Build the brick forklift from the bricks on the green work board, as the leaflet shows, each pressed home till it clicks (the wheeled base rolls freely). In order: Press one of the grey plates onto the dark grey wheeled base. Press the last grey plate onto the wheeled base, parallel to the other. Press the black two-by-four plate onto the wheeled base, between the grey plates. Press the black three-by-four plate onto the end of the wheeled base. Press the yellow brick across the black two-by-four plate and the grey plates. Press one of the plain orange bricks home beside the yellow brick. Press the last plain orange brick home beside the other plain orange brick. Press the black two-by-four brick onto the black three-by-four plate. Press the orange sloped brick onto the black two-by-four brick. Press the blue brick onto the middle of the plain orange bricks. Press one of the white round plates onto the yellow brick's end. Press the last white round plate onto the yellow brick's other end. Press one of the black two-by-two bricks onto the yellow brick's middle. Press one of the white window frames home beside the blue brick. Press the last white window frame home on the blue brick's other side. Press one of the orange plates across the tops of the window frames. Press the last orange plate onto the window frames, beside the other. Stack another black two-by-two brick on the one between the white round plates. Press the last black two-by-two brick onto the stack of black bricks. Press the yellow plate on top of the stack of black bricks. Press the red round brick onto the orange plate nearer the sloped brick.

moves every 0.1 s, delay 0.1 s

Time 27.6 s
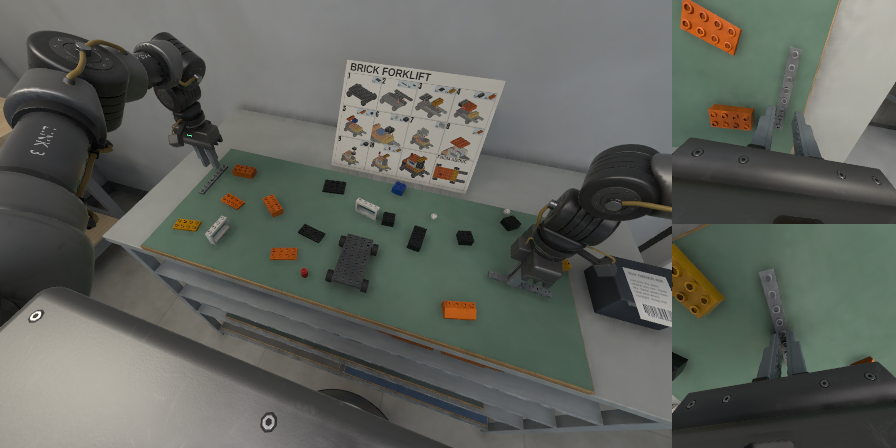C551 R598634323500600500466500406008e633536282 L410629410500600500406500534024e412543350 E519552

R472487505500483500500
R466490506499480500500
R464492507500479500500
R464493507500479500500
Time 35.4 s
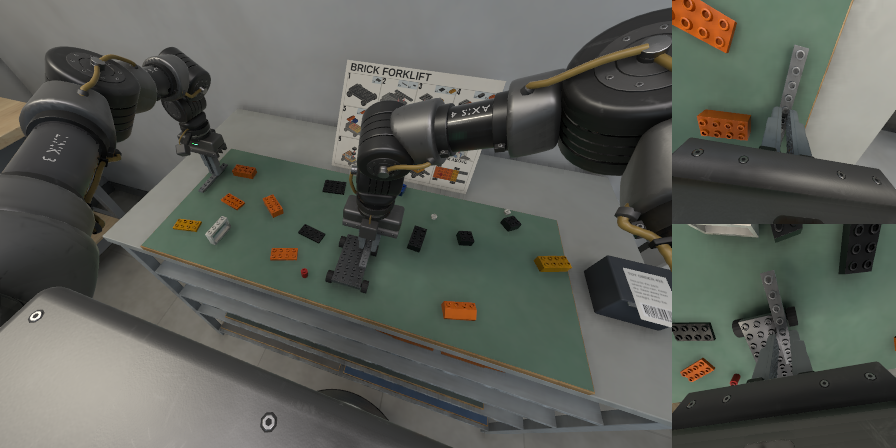C551 R521626339500600500595500470016e568525309 L411634410500600500405500532009e412545349 E519552

R555490497500495500540 L524485483500510500500
R562495496500495500540e550487489 L525491483500516500500
R563498496500495500540e549490487 L523496484499520500500
R563499497500495500534e548492485 L522497485500521500500
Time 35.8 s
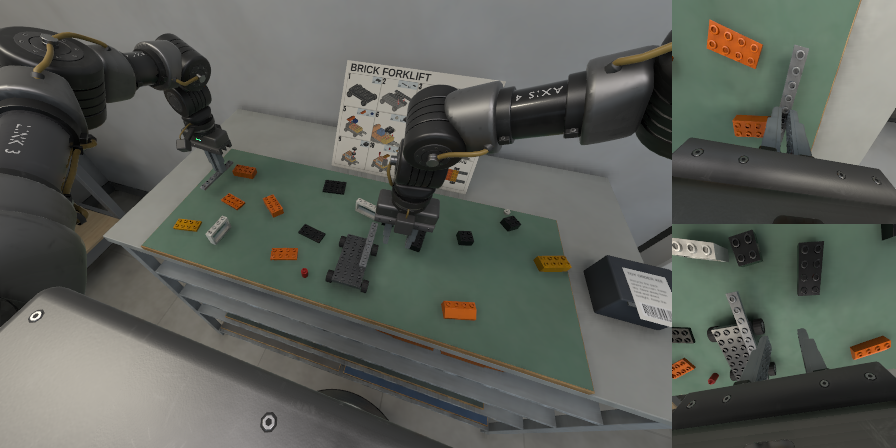C551 R541622338500600500597500476051e586520305 L420629404500600500411500546009e405540347 E519552

R563501496500495500500e547494483 L521498484500522500500
R563500496500495500500 L522498484500522500500
R563500496500495500500 L523498484499522500500
R564501497500495500500e546506478 L523498484499521500500
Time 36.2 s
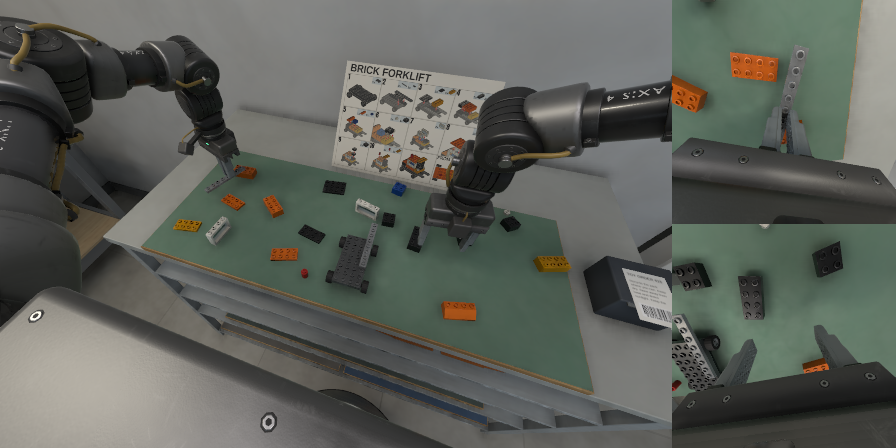C551 R565622337500600500599500483077e604519298 L428628398500600500428499570009e404537346 E519552

R564501497500495500500e545510477 L522498484500521500500e501491499
R564501497500495500500e544514476 L522498484500521499500
R564500496500495499500e539511476 L522497484500522499500
R563501496500495499500e537515476 L522497484500522500500
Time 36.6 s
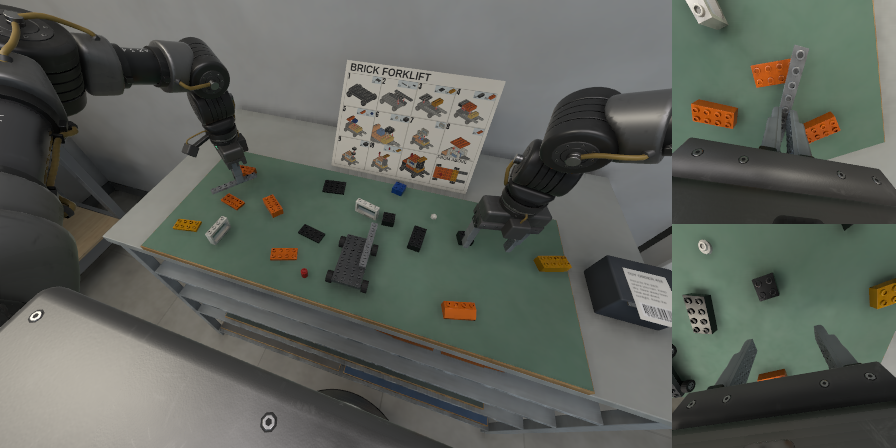C551 R589622336499600500599501490077e621523289 L437627392500600500451500587009e404534345 E519552

R563502496500495500500e532513477 L522498484500521500500
R563503497500496500500e529516478 L522499484499521500500
R560505497500496500500e523513481 L522498484499521500500
R553508497500495499500e517511485 L522497484500522500500
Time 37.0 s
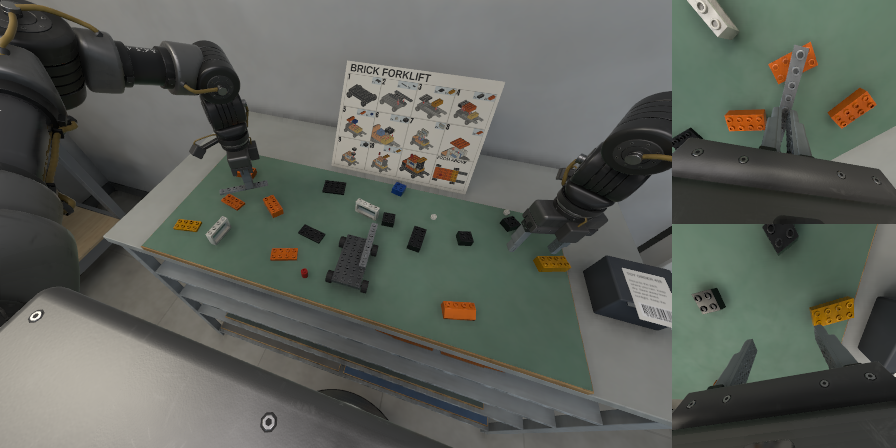C551 R613623334499600500600501496077e633528281 L445627386500600500477500597009e407532346 E519552

R539511497500495499500e511511491 L522497484500521500500
R524513498500496499500e508515495 L522498484500521500500
R510510499e505513498 L522498485500521500500
L522498485500522500500
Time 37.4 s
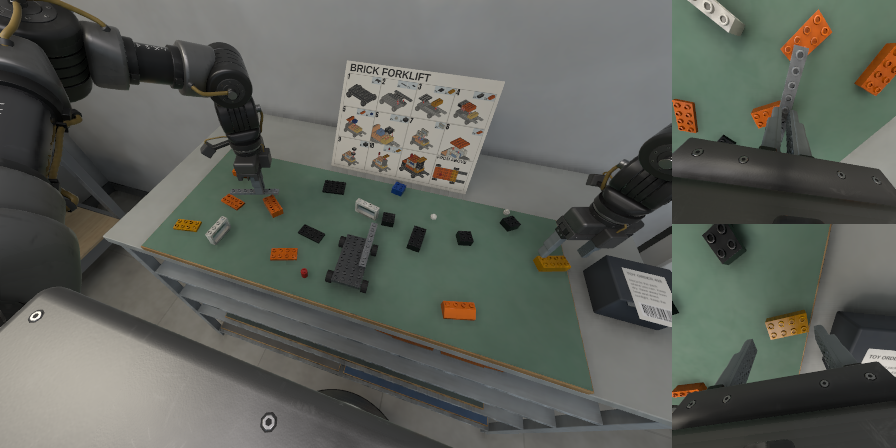C551 R628628333500600500600500502077e636533278 L455626379500600501509500600009e410529347 E519552

R500500501 L522498484499522499500
R500499500 L522498484499521499500
L521498484500521500500
L522498484500522500500
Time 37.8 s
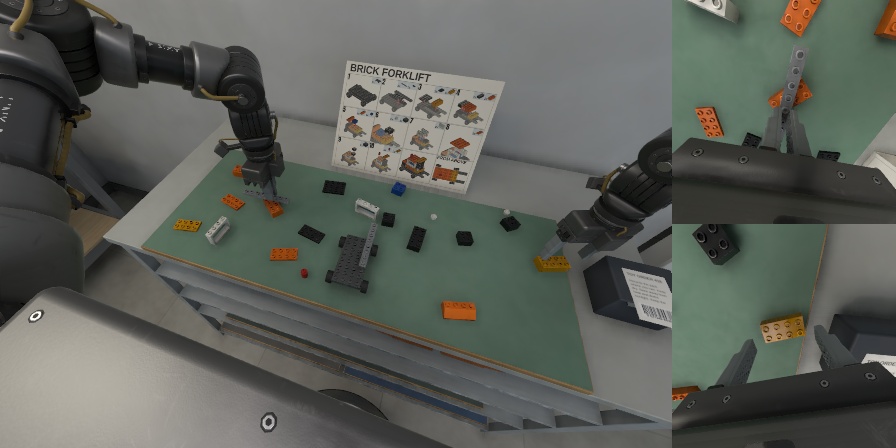C551 R628628334500600500600500502077e636534278 L462625374500600500533500594009e415528348 E519552

L523498484500521500500
L523497485500521500500
L522498485500521500500
L522498485500521500500e518493502
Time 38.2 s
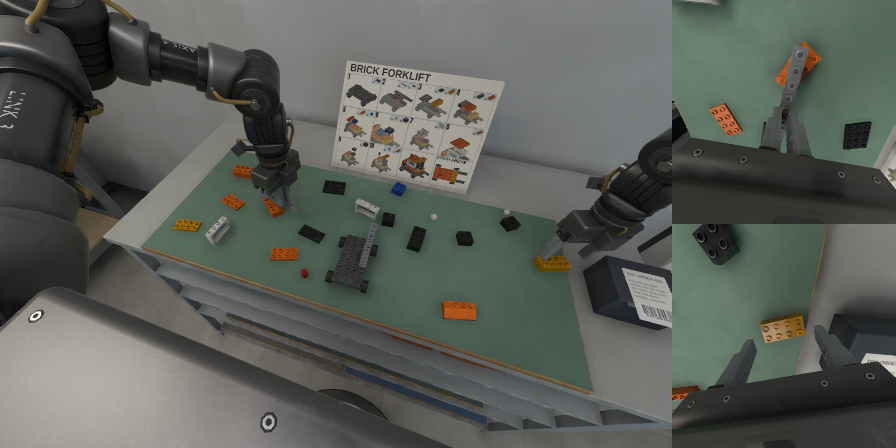C551 R628628333500600500600500502077e636533278 L471624368500600500559500581009e421526349 E519552

L522499484500522500500e519493502
L522498484500522500500e520494502
L522498484499521500500e519495502
L522499484499521500500
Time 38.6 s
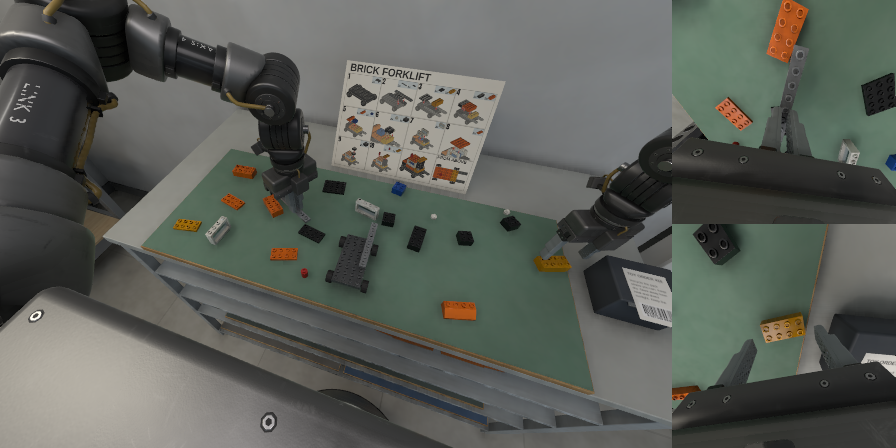C551 R628628334500600500600500502077e636533278 L479623362500600501580500561009e428524350 E519552

L522499484500521500500
L522499484500521500500
L522499484500522500500
L522500484500522500500
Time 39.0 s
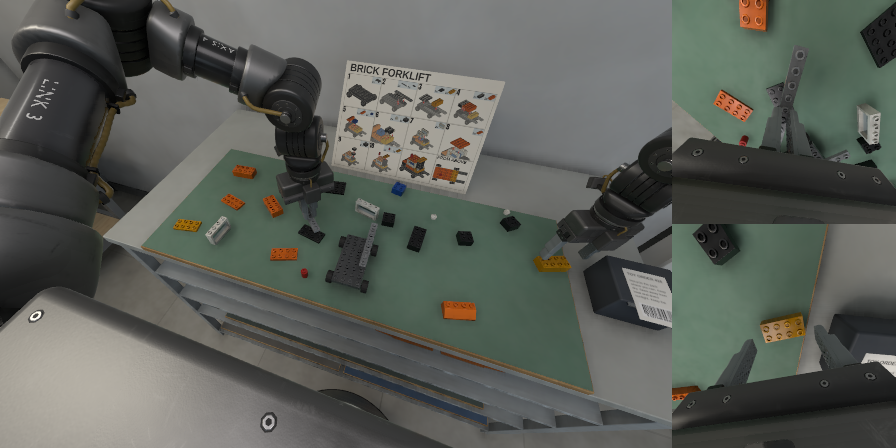C551 R628628333500600500600500502077e636533278 L488623356500600500593500536009e436523351 E519552

L522500484500521499500
L522500484500521499500
L522500484500521500500e524495498
L522500484500522500500
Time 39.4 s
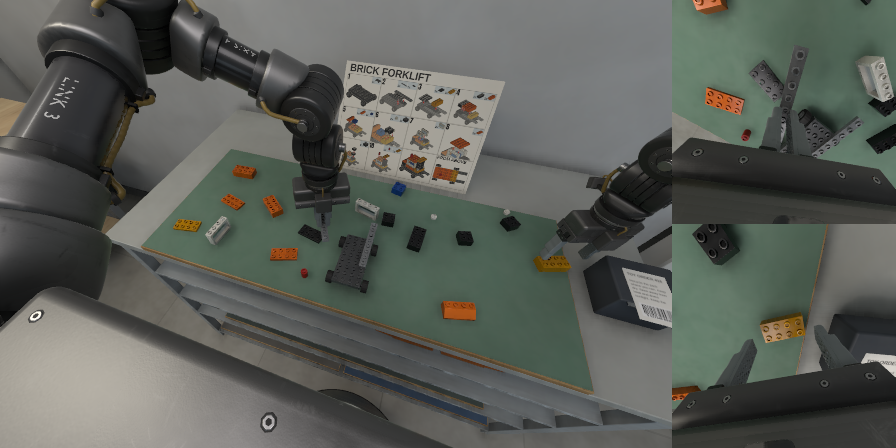C551 R628628334500600500600500502077e636533278 L496623350500600500600500508009e445522351 E519552

L522501484500522500500
L522502484500521500500
L520505486500518500500
L516507489500514500500
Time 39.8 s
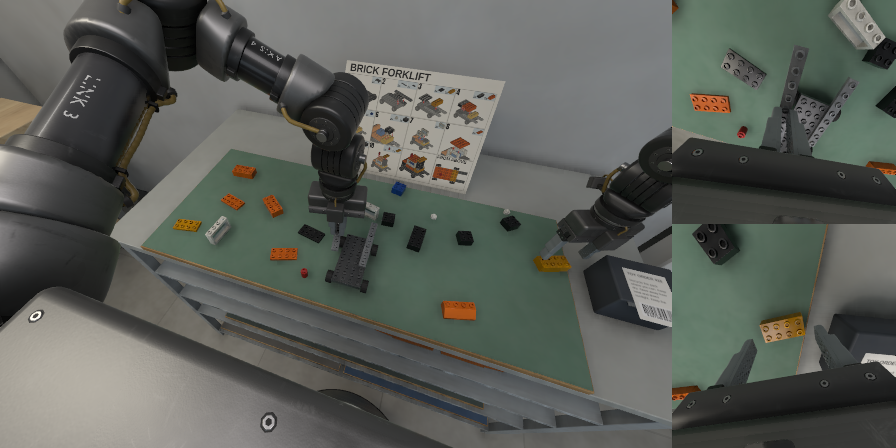C551 R628628334500600500600500502077e636533278 L505624344500600500598500480009e454521350 E519552

L509506494500509500500
hold
L500500500
hold
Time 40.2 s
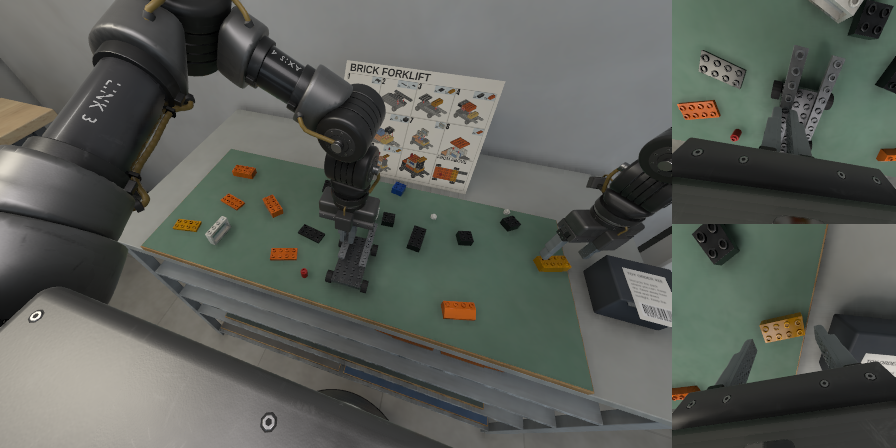C551 R628628334500600500600500502077e636533278 L508626342500600500595500469009e457522349 E519552

hold
L500504500
L500509500
L500510500
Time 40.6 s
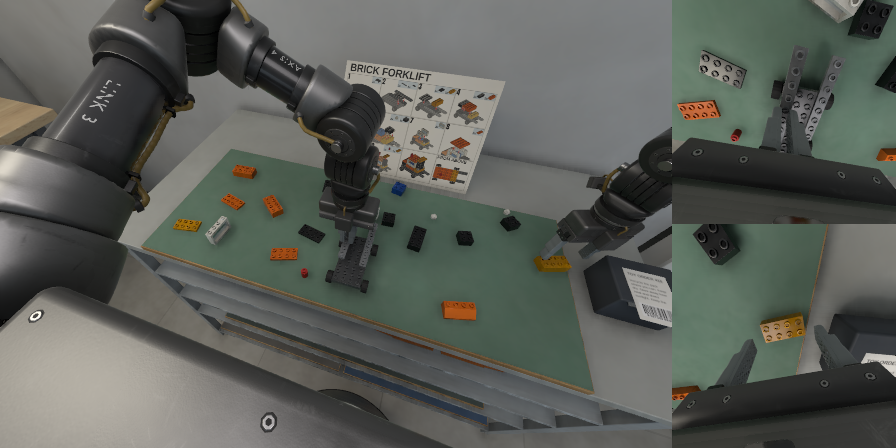C551 R628628334500600500600500502077e636533278 L508627342500600500595500469009e457523350 E519552

L500508500
hold
hold
L500501500
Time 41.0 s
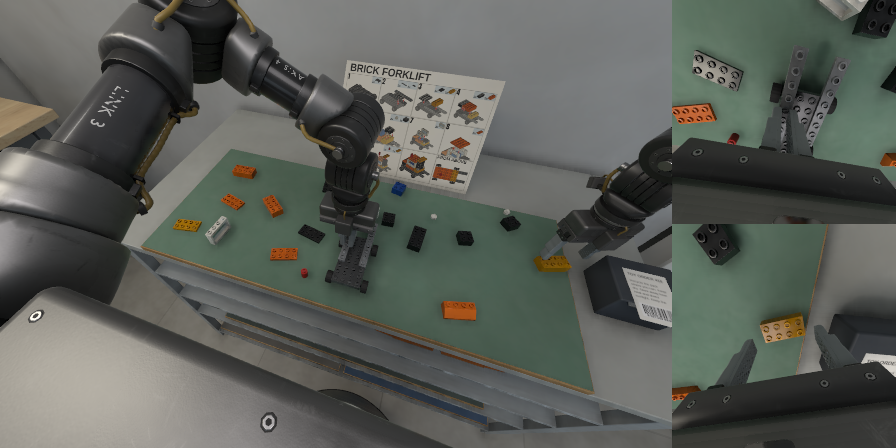C551 R628628334500600500600500502077e636533278 L508629342500600500595500469009e458525350 E519552

hold
hold
hold
hold
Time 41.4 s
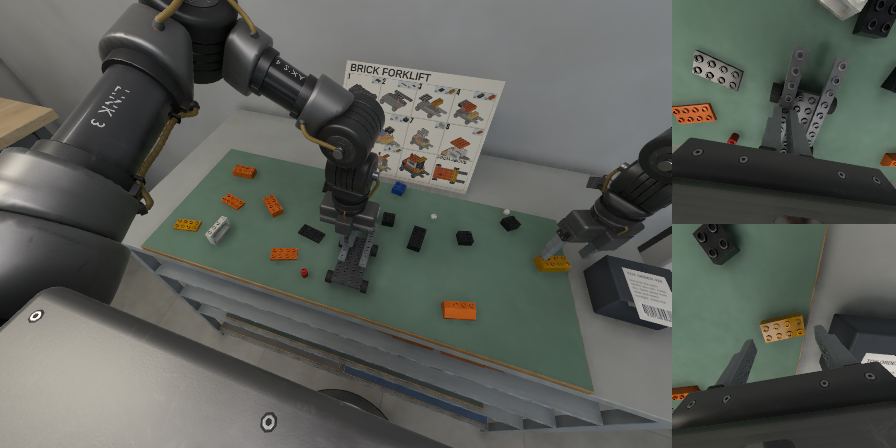C551 R628628334500600500600500502077e636533278 L508629342500600500595500469009e458525350 E519552

hold
L500504500
L500506500
L500508500
L500510500499500500500
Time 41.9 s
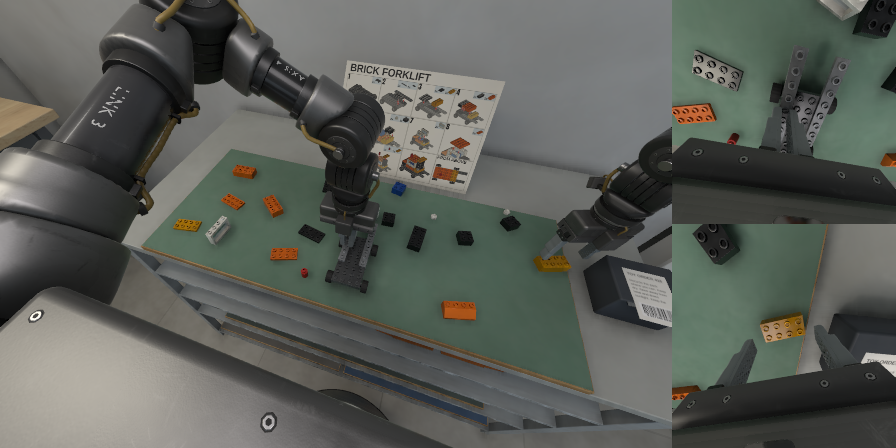C551 R628628334500600500600500502077e636533278 L508629342500600500595500469009e458526351 E519552

hold
hold
hold
L500504500
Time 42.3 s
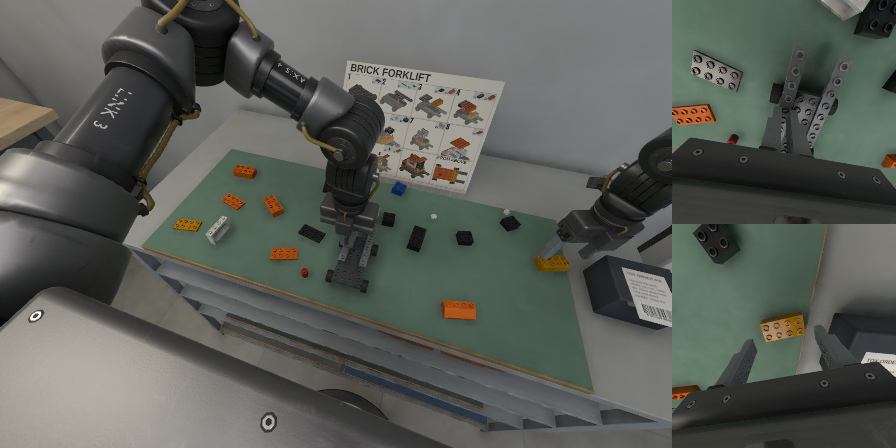C551 R628628334500600500600500502077e637533279 L508630343500600500595500469009e458526351 E519552

L500501500500500500500
L500500500
L500500500500500500510
L500500500500500500508
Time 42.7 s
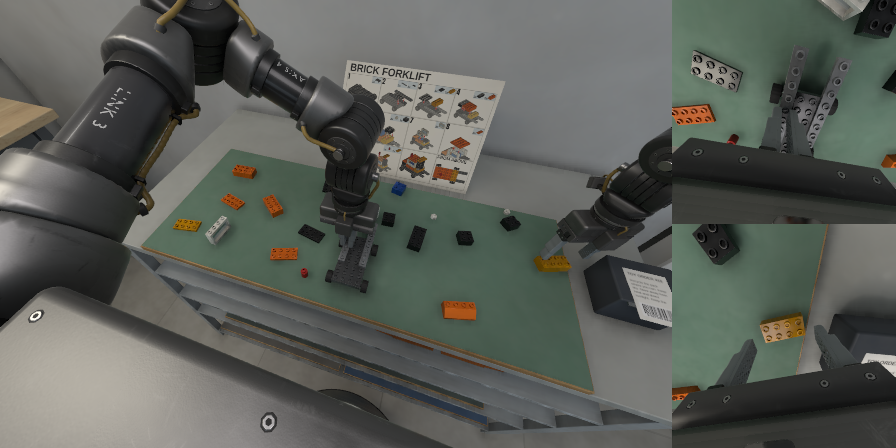C551 R628628333500600500600500502077e636533278 L508629342500600500595500469009e458525350 E519552

hold
hold
hold
hold
L500493499e500492498
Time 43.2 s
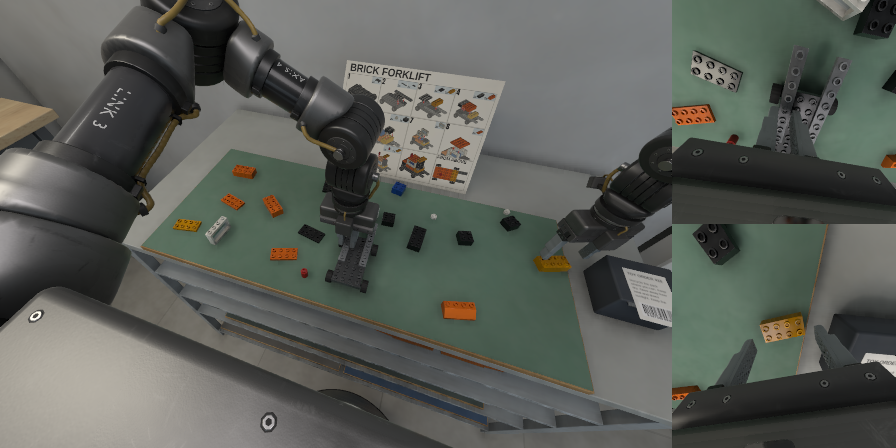C551 R628628334500600500600500502077e636533278 L508630342500600500595500469017e458526350 E519552

L498486500e496485497
L489481506500503499500
L478483513500506500540
L465490521500508500540
